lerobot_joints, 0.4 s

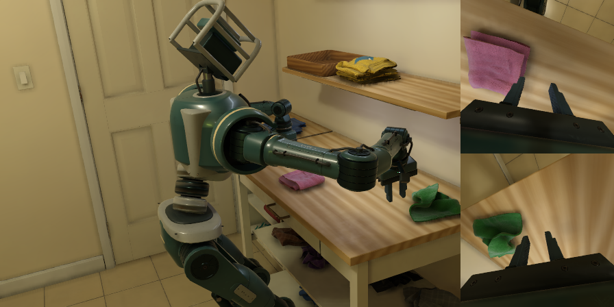R joints 81 62 -87 102 87 -70 -42, 493 -276 877, 20 20 -96, -97 16 -16, 32. L joints 53 60 -59 119 74 -95 59, 387 251 848, 1 -4 -100, -10 99 -4, 49. Torso joints 346. Base. Camera -376 -1358 1524, 30 89 -33, 93 -35 -9
{"right_j1.pos": 81.3, "right_j2.pos": 62.4, "right_j3.pos": -86.9, "right_j4.pos": 102.1, "right_j5.pos": 86.9, "right_j6.pos": -70.0, "right_j7.pos": -42.3, "right_grip.pos": 29, "left_j1.pos": 52.9, "left_j2.pos": 59.8, "left_j3.pos": -58.9, "left_j4.pos": 119.3, "left_j5.pos": 74.3, "left_j6.pos": -94.7, "left_j7.pos": 59.3, "left_grip.pos": 45, "t1.pos": 346.0, "forward.pos": 0.0, "left.pos": 0.0, "turn_left.pos": 0.0}

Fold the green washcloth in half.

{"right_j1.pos": 81.3, "right_j2.pos": 57.3, "right_j3.pos": -89.2, "right_j4.pos": 89.7, "right_j5.pos": 91.1, "right_j6.pos": -68.2, "right_j7.pos": -46.9, "right_grip.pos": 29, "left_j1.pos": 52.8, "left_j2.pos": 59.8, "left_j3.pos": -58.9, "left_j4.pos": 119.3, "left_j5.pos": 74.3, "left_j6.pos": -94.7, "left_j7.pos": 59.3, "left_grip.pos": 45, "t1.pos": 346.1, "forward.pos": -0.1, "left.pos": 0.1, "turn_left.pos": 0.0}
